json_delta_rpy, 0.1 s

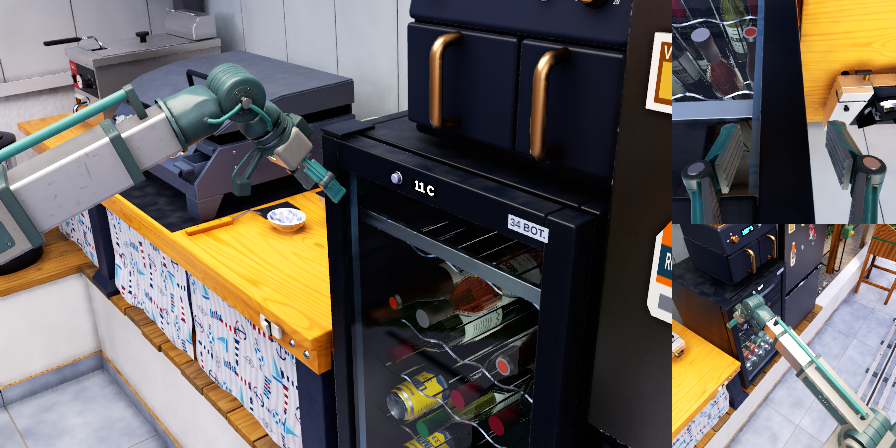R 794 -30 550, 61 7 -79, -12 99 0, 66. Base. Camera 276 -1023 981, 44 80 -41, 87 -49 -5

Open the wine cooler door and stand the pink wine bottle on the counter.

{}
